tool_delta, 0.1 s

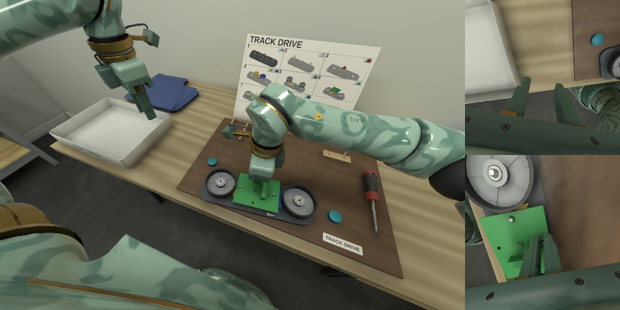R 68 366 218, 0 100 0, 22 0 97, 7. L -218 233 333, 0 100 0, 72 0 -69, 35. Base. Camera 425, 0 78 63, 100 0 0

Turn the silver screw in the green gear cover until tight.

R500500500500500514493 L500500500 B500500500
